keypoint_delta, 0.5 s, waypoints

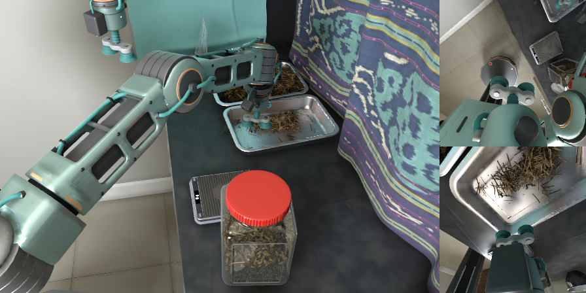R 88 693 814, -1 100 -1, 99 1 -13, 40. L -198 400 681, 0 100 0, 81 0 -58, 40. Camera 777, -1 69 73, 100 1 0

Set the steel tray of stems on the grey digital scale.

R516522515501501494502501509 L500500500499500500499500500
